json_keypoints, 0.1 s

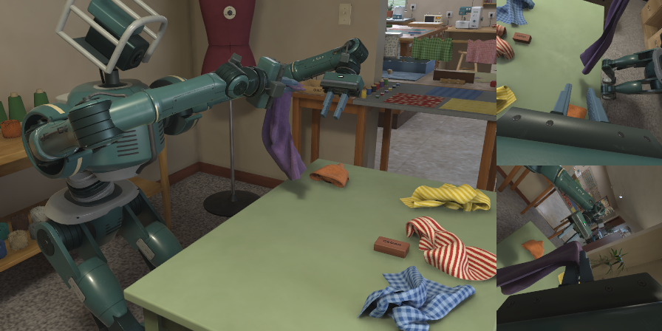R 486 164 1131, 19 96 -20, 32 13 94, 4. L 516 345 1023, -4 -67 -74, -100 5 1, 29. Base. Camera 1036 -873 1362, -51 78 -35, 84 54 -2
{"right": {"points": [462.7, 48.6, 1154.8, 481.7, 162.4, 1119.8, 489.4, 165.5, 1142.2]}, "left": {"points": [520.2, 425.2, 1111.7, 491.4, 346.0, 1022.9, 540.2, 343.7, 1022.5]}, "base": [0.0, 0.0, 0.000]}

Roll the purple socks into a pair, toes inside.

{"right": {"points": [464.3, 49.6, 1150.8, 481.6, 164.2, 1118.1, 491.2, 166.1, 1135.9]}, "left": {"points": [520.1, 425.2, 1111.9, 491.4, 345.9, 1023.0, 540.2, 343.7, 1022.7]}}
